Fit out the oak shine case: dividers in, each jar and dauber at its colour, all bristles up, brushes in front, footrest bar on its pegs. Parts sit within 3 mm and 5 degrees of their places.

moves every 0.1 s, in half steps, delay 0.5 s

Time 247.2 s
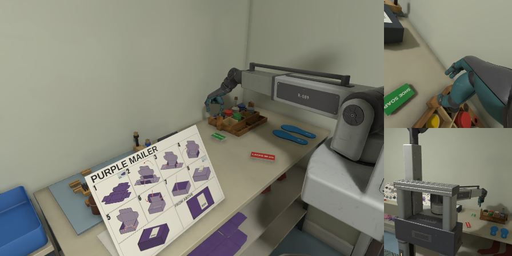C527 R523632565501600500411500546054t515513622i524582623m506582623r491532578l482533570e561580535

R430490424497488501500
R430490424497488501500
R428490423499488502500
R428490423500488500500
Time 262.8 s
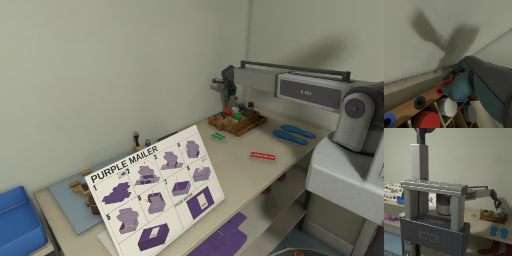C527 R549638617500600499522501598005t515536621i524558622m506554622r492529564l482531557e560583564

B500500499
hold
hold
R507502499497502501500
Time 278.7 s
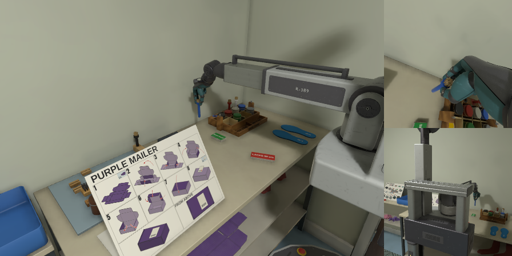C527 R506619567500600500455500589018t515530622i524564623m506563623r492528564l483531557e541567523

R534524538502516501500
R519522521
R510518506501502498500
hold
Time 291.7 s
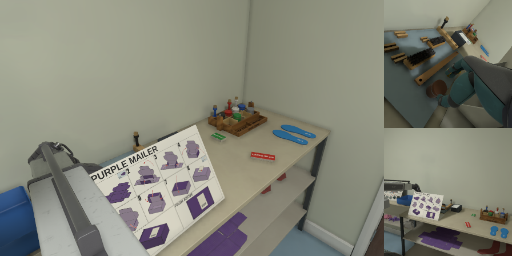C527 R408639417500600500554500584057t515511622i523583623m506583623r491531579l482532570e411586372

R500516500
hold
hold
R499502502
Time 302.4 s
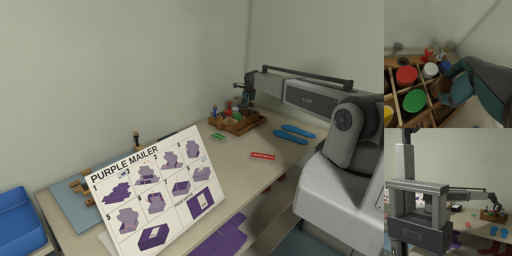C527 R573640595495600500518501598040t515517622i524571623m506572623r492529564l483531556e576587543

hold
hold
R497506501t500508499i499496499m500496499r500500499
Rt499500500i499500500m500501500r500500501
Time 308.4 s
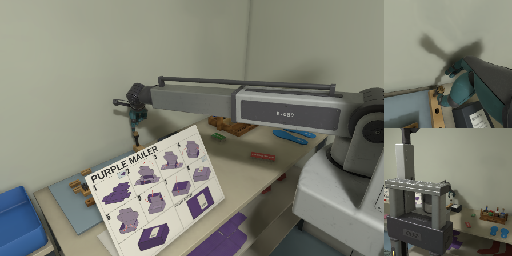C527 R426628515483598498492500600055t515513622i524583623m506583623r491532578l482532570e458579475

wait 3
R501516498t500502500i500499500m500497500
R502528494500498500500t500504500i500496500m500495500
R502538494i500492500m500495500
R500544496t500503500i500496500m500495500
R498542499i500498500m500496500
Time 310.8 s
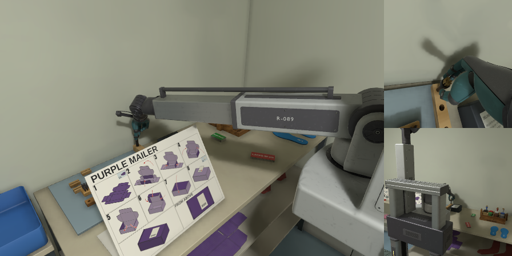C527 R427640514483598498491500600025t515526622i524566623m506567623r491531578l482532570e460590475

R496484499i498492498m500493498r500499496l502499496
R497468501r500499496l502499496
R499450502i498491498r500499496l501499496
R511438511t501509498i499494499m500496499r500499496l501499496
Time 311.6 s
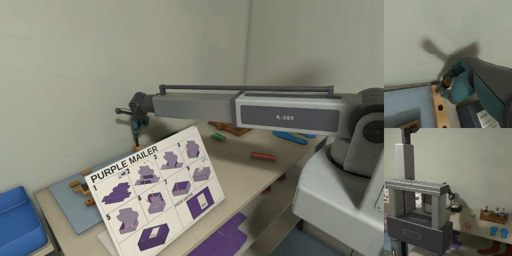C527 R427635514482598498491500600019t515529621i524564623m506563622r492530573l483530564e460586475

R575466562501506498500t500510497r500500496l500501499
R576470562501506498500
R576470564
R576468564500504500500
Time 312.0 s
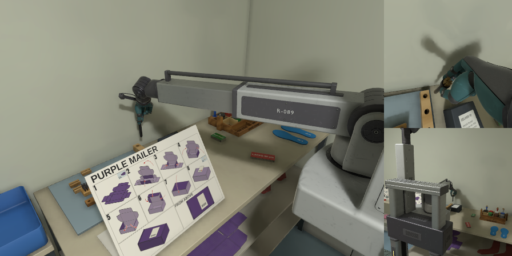C527 R434620520483599499493500600019t516529622i523564623m506563623r492528569l484529560e466573479

R576470562500506500500
R576474562503506499500
R576476564
R578480565501504498500
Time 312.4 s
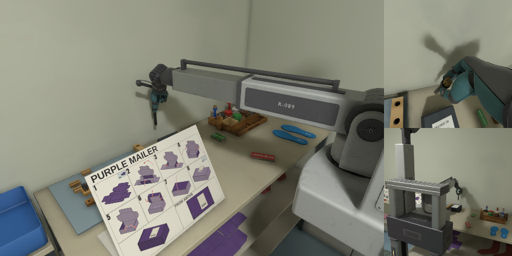C527 R451612533483599500497500600019t515529622i523564623m506563623r492528566l483531558e480565490

R579484566501506498500t501510497r500501497l501500500
R578488565500508500500
R579494566500508500500
R579502566501506498500
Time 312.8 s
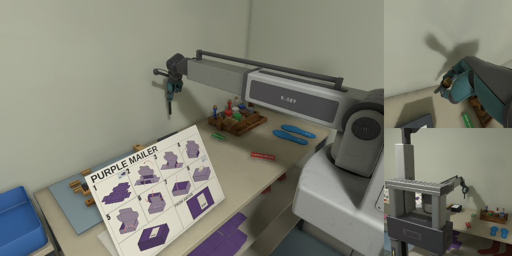C527 R469604548483599501501499600019t515529622i523564623m506563623r492528566l483531557e495559501

R579510566501506498500
R579518566501506498500t501512496i499493498
R578522565501506498500t501510497i500494499
R578526563503506499500
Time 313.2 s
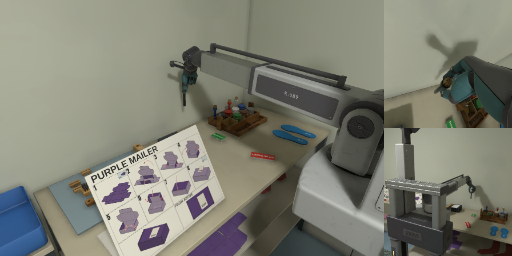C527 R488600562483599502505499600019t515529622i523564623m506563623r492529565l483531557e510555513

R578530563503506499500i499494499
R576534562500506500500t501511497i498493499m499495498
R576538564500506500500t502513496m499494498
R573544561501506498500t502514495i499492498
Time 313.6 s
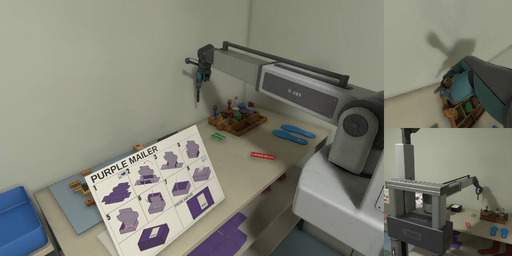C527 R506601577484599502510499600019t515529622i524564623m506563623r492529565l483531557e524555526

R567552554501506498500t502515495
R552560542
R530564527t501512496
R514560514t501511497i499493499m500495498
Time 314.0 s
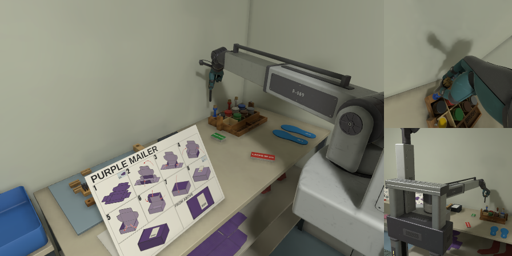C527 R524607591484599503514499599019t515529622i524563623m506563623r492529565l483531557e539560538

R504544506t501509497i499494499m500496498
R499528502
hold
Rt501510497m500497499
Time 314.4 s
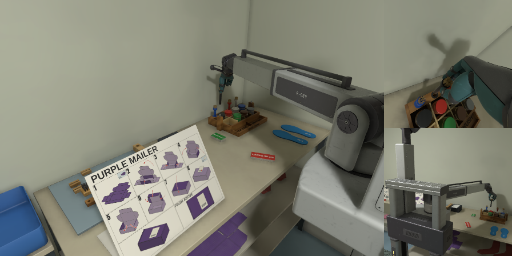C527 R540619604484599504517499598018t515529622i524563623m506563623r492529565l483531557e552573550

hold
hold
hold
hold
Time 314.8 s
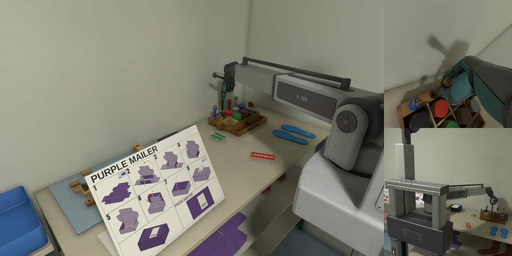C527 R542627605484599504517499598019t515529622i524563623m506562622r492529565l483531557e553578551

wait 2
R496508499
R496514499500502500500
R496518499498502499500
R496516499
R498512499
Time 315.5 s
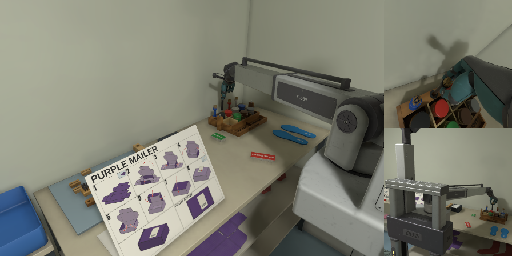C527 R542627605485599504517498598019t515529622i524563623m506563622r492529565l483531557e552578551

hold
hold
hold
R496508500
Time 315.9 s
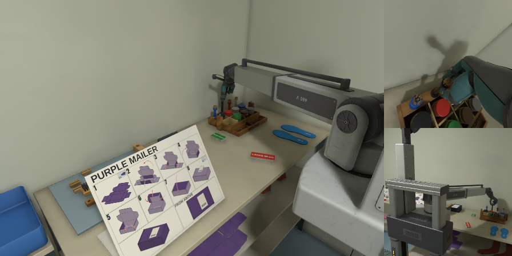C527 R542629605485599504518499598019t515529622i524563623m506563622r492529565l483531557e552580551

R497514501
R497518501
R498522499
R498530499
R497536501
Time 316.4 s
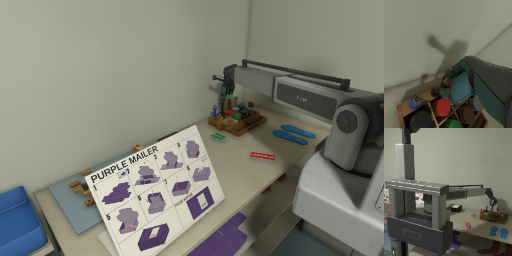C527 R542630605485599504518499598019t515529622i524563623m506563622r492529565l483531557e552580551

R496536500
R496530499
R498516499
hold
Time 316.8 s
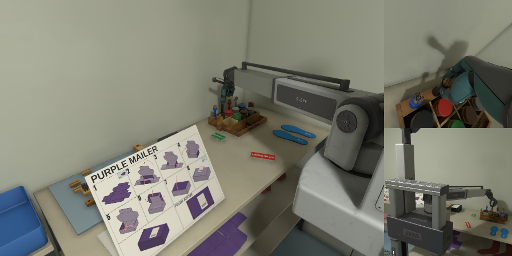C527 R542634605485599504518499598019t515529622i524563623m506563622r492529565l483531557e552583551

Rt501512497i498493499
Rt501513496m501496498
Rt501511497i499494499m500496499
Rt500503499i500498500m500499500r500500499
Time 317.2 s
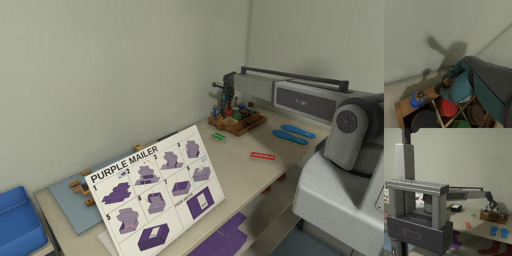C527 R542640605485599504518499598019t515529622i524563623m506563622r492529565l483531557e552589551

Rt500499500i501500500m499500500r500501500l500501500
Ri500501500m500501500r499500500l499500500
Rt500499500i500501500m500501500r500500499l500499500
Ri500502500m500502500r500499500l501500500
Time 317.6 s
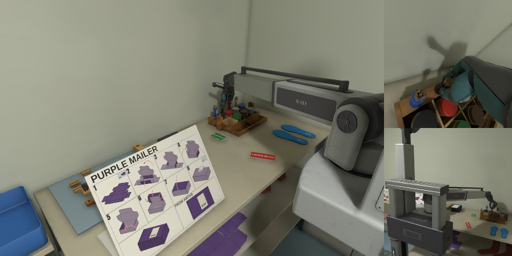C527 R542640605485599504518499598019t515529622i524563623m506563622r492529565l483531557e552589551

Rt500497500i500503500m500503500l501500500
Rt500494500i500508500m500508500r500500503l500500504
Rt500495500i499508500r500500505l499500509
Rt500498500i499505500r499502508l500500506
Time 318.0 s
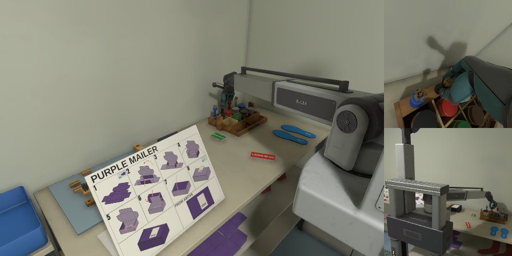C527 R542641605485599504518499598022t515527622i525564623m506563623r492529565l483531556e552590551

Rm501502500r499502506l500502509
Rr499501503
Rr500501503l500501505
R500492500r500501503
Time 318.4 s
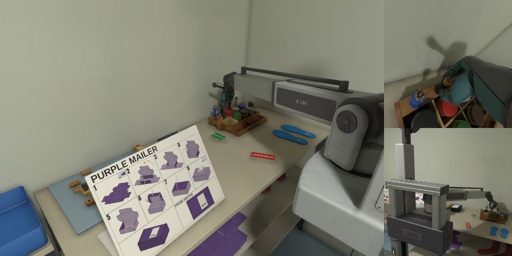C527 R542641605485599504518499598031t515523622i525570623m506569623r492528567l483530558e552590551

R504480500l500501502
R513470499498506499500l500501502
R527464498498514499500
R550464494497524497500
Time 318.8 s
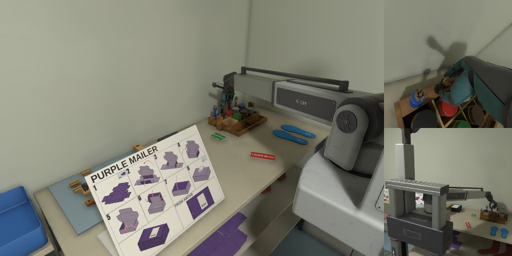C527 R542641605485599504518499598035t515522622i524573623m506572623r491530575l482532567e552590551

R569464493497532497500l500500501
R583466492497534497500
R592472489497532497500
R599478489497530497500
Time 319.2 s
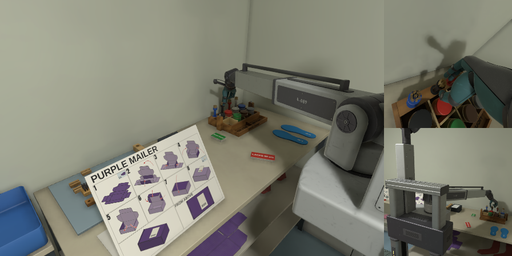C527 R546634605485599504523500597035t515522622i524573623m507573623r492531578l482532570e554583551

R599482489497528497500
R596490491495530496500
R585496491495532496500
R562504494498530495500
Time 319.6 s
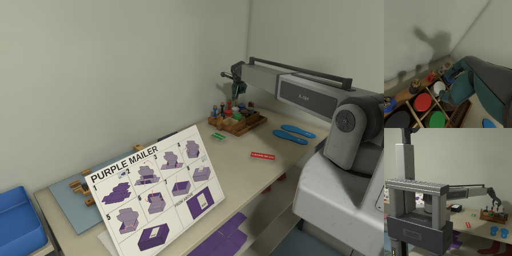C527 R564626603488599505546501589035t515522622i524573623m507573623r492531578l482532570e564576549

R540510496498524495500
R520516497497516497500
R509520499
R503514499
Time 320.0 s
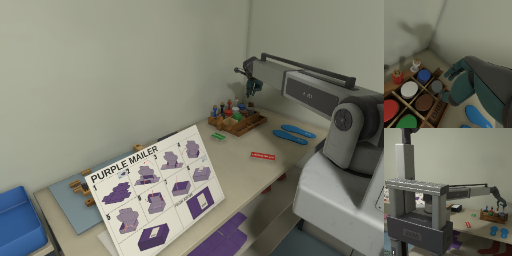C527 R584623601490599505563503578035t515522622i524573623m507573623r492531578l482532570e574573549

hold
R497504501
hold
hold
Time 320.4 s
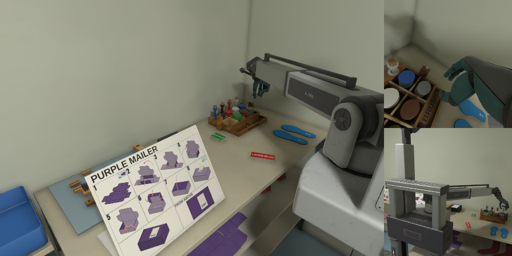C527 R593625600493600504574503567035t515522622i524573623m507573623r492531578l482532570e579574551

hold
B500501500
B500505500
B500510500
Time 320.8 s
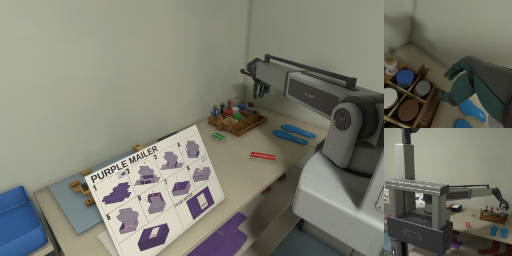C527 R593626600493600504574502567035t515522622i524573623m507573623r492531578l482532570e579575551

B499516500
B499521500
B499525500
B499529500
B499535500
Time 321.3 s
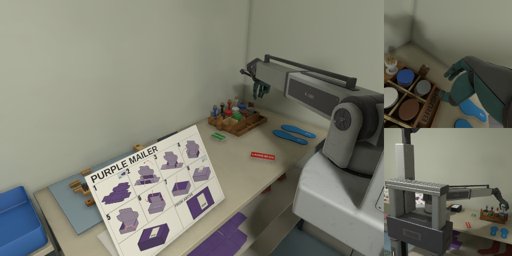C527 R592626599493600504574503567035t515522622i524573623m507573623r492531578l482532570e578575551

B499540500
B499544501
B499549501
B498553501
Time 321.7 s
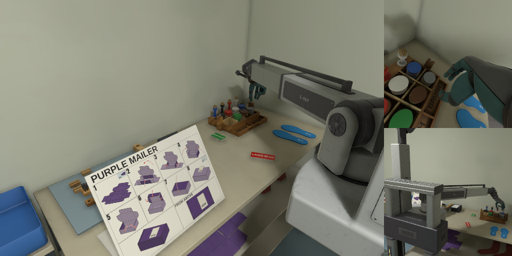C527 R584626592493600504574502567035t515522622i524573623m507573623r492531578l482532570e571575544

B498556500
R496502499 B498559500
B498562501
B500568498
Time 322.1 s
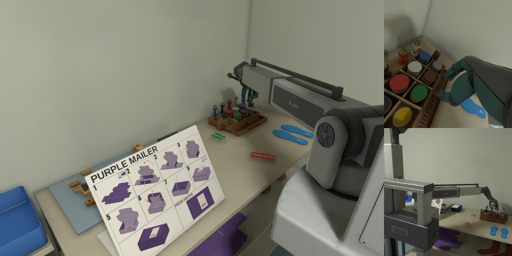C527 R570626579493600504574502567035t515522622i524573623m507573623r492531578l482532570e558575532

B498569500
B497570502
B497570502
B498570501
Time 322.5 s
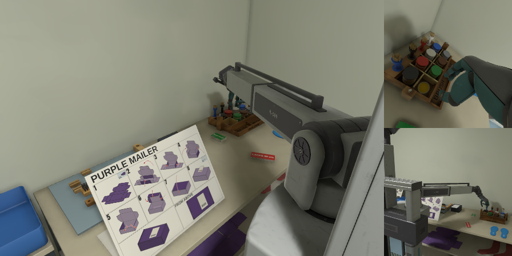C527 R547629562494600503574503568035t515522622i524573623m507573623r492531578l482532570e535574509

B498571501
B498572501
B497576503
B498573502
